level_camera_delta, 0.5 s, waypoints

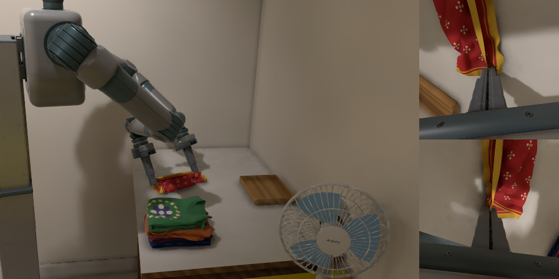R -204 735 1589, 34 90 -26, 55 -42 -73, 2. L -28 734 1732, 39 85 -35, -52 51 69, 2. Base. Camera 1539, 2 32 95, 100 -5 0

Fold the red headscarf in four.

R500502500500500500498 L500501501499500500499 B500500500
